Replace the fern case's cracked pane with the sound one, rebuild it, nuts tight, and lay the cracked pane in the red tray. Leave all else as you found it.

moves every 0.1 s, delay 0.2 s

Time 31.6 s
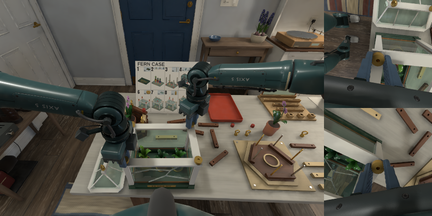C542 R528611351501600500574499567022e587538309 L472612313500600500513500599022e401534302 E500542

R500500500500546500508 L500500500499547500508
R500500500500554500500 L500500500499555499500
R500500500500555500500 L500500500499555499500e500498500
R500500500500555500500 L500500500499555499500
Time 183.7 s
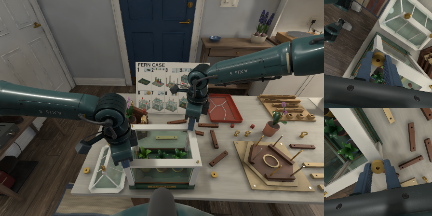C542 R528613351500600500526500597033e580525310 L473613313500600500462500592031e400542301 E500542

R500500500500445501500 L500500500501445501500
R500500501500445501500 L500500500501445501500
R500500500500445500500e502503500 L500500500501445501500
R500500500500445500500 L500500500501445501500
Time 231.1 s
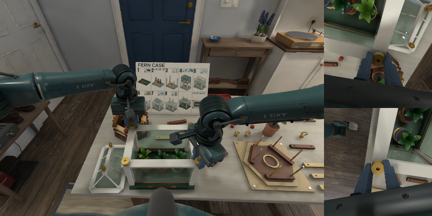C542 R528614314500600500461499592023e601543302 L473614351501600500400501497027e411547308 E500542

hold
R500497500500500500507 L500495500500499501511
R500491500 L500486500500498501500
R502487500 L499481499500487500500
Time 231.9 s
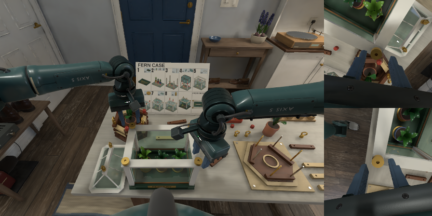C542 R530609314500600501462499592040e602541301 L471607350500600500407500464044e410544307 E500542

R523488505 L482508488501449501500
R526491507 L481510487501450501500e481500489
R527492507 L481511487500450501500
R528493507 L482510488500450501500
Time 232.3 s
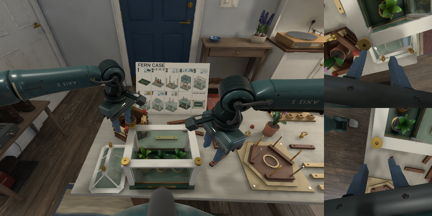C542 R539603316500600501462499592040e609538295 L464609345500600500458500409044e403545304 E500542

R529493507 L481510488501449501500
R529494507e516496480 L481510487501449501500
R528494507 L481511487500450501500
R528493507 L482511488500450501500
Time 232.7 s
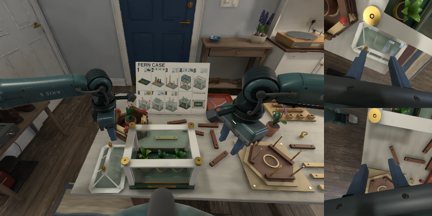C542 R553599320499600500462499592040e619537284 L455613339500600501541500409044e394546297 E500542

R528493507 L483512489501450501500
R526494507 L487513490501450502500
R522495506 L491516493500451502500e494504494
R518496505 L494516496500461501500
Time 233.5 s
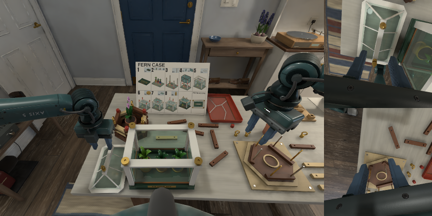C542 R572594325499600500462499592040e627537273 L446624333500600500600500500044e387551290 E500542

L500500500
hold
hold
L500507500500500500496
L500516501
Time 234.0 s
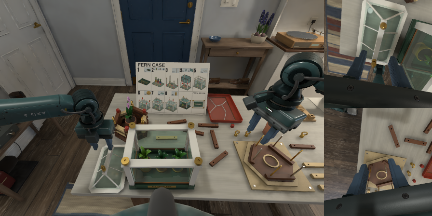C542 R572594325500600501462499592040e627537273 L447624333500600500600500500044e387551290 E500542

L500527501
L499534502
L499532501
L500526500
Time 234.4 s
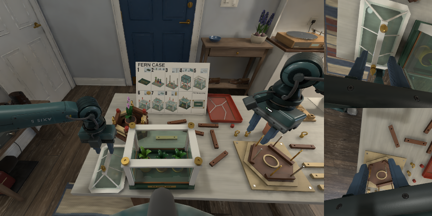C542 R572594325500600501462499592040e627537273 L447633334500600500600500500040e389554291 E500542

L500520500501500500500
L500515500
L500508500
L500502500
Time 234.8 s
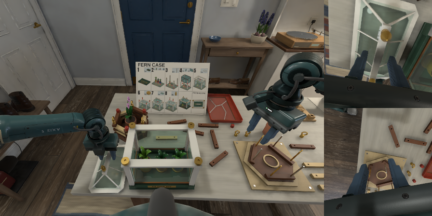C542 R572594325500600501462499592040e627537273 L446644334500600500600500501040e391559292 E500542

hold
L500499500500500500494
hold
L500500500500500500494
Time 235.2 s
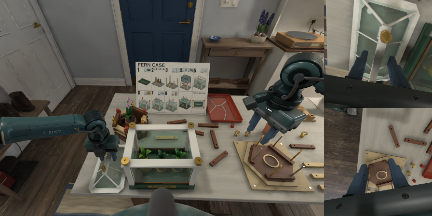C542 R572594325500600501462499592040e627537273 L447645334500600500600500501035e391560292 E500542

hold
L500500500500500500494
hold
L500500500500500500494
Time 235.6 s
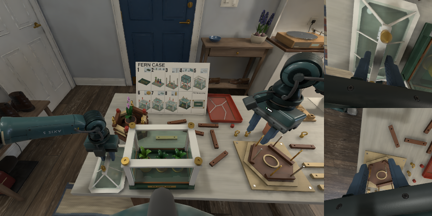C542 R572594325500600501462499592040e627537273 L447645334500600500600500501023e391560292 E500542

hold
L500500500500500501494
hold
L500500500500500500495
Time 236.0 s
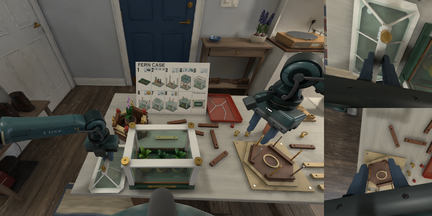C542 R572594325500600501462499592040e627537273 L447645334500600500600500501014e391560292 E500542

hold
L500500500500500500495
hold
hold
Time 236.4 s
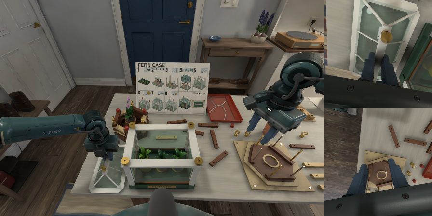C542 R572594325500600501462499592040e627537273 L447645334501600500600499501014e391560292 E500542

L500490500
L500477501
L501462502
L501451501e493478498
L501447501e493474498
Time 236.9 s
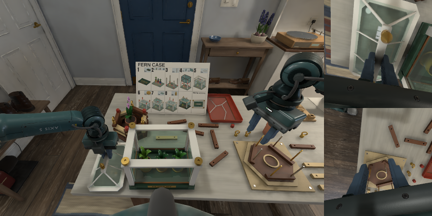C542 R572594325500600500462499592040e627537273 L447638334500600500600500501014e390559291 E500542

L501447501
L501447500
L501447501
L501447501
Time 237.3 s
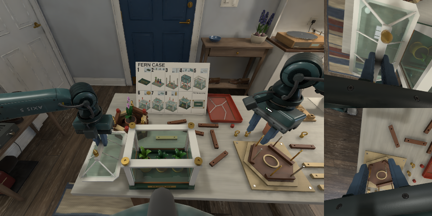C542 R572594325500600500462499592040e627537273 L447613334500600500600500501014e387547290 E500542

L504449501500502499500
L515456500500511499500
L529465500500522500500
L542480499500530500500e528488524
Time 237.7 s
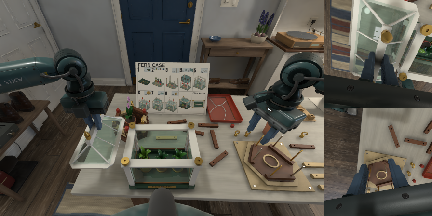C542 R572594325500600500462499592040e627537273 L448594334500600500600500497014e386541289 E500542

L549493499500535499500e533493526
L551499498499538499500e537496526
L551499498500539499500
L552498498500538499500
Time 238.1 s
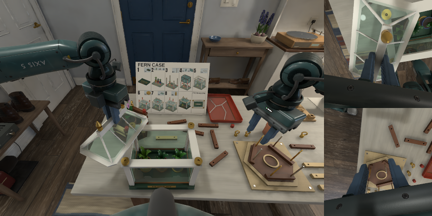C542 R572594325500600500462499592040e626537273 L466587333500600500587500451014e397536299 E500542

L552498498500538499500
L551500498500539499500
L547503498500538499500
L532511498499533499500
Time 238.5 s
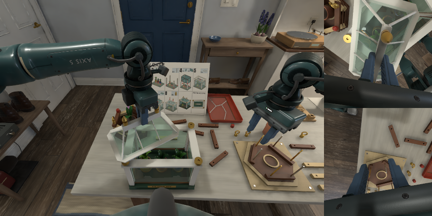C542 R572594325500600500462499592040e626537273 L492587332500600500538500407014e420536310 E500542

L516517499499525499500
L504516500500514500500
L500511500
hold
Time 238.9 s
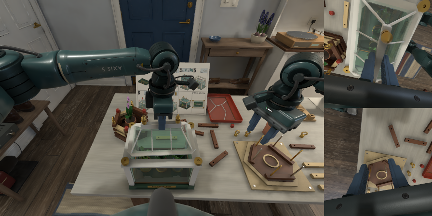C542 R572594325500600500462499592040e627537273 L501594332500600500500500400014e428540313 E500542

hold
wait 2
L500499500
hold
hold
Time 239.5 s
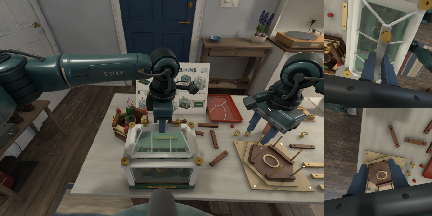C542 R572594325500600500462499592040e627537273 L501595332500600500500500400014e428540313 E500542

L500499499
hold
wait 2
L500504500
L501508499
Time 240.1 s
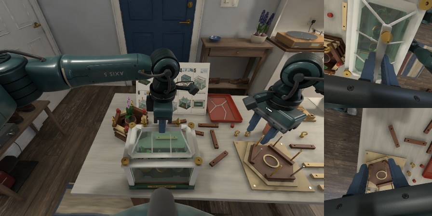C542 R572594325500600500462499592040e627537273 L501596332500600500500500400014e428540313 E500542

L501509499
L500507499
L500504500
hold
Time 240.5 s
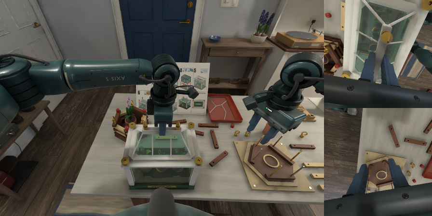C542 R572594325500600500462499592040e627537273 L502599332500600500500500400014e429542313 E500542

hold
L500503500499499500530
hold
L500502500499500500500
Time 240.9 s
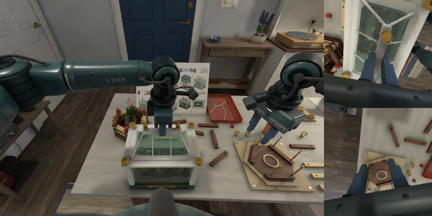C542 R572594325500600501462499592040e627537273 L502599332500600501500501400014e429542313 E500542

hold
hold
hold
L500498500
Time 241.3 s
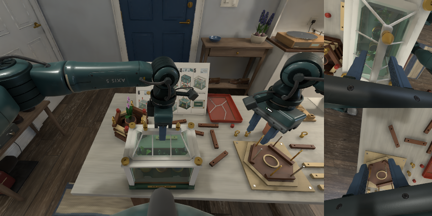C542 R572594325500600500462499592040e627537273 L502600332500600500501500400044e429543313 E500542

L500489500
L499477500
L497465500
L492457500
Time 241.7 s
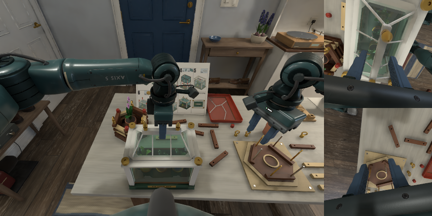C542 R572594325500600500462499592040e627537273 L501595332500600500501500400044e428540313 E500542

L478461498
L463470496499500499500
L454483494
L450494494
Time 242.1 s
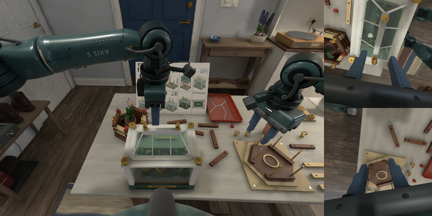C542 R572594325499600501462499592040e626537273 L492579331500600500501500400044e419533310 E500542

L448500494e455500478
L448501494
L448500493
L448500493
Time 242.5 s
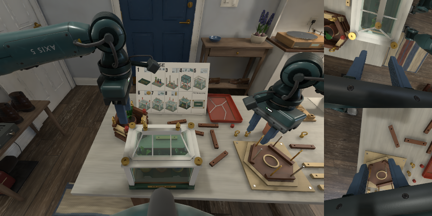C542 R572594325499600500462499592040e627537273 L472578328501600500501500400044e404533303 E500542

L448500494
L449500494499500500500
L449500494
L451500494
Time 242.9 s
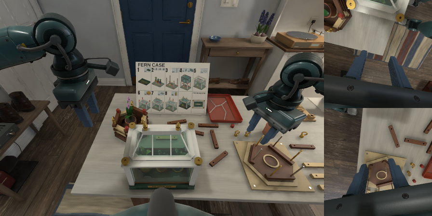C542 R572594325499600500462499592040e627537273 L447578325501600501501501400044e383536286 E500542

L462503495
L475505497
L488504499
hold
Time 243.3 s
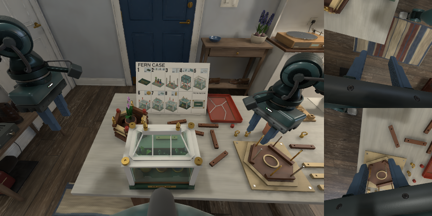C542 R572594325500600501462499592040e627537273 L430579323500600500501500400044e375538273 E500542

L500500500
hold
hold
hold
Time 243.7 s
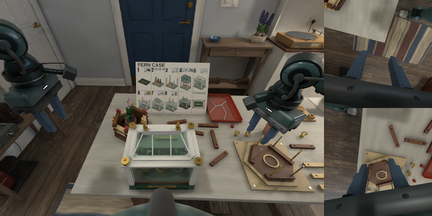C542 R572594325500600501462499592040e627537273 L429579323500600500501500400044e374539273 E500542

hold
hold
hold
hold
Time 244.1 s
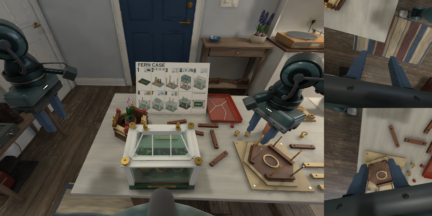C542 R572594325500600501462499592040e627537273 L429579323500600500501500400044e374539273 E500542

done
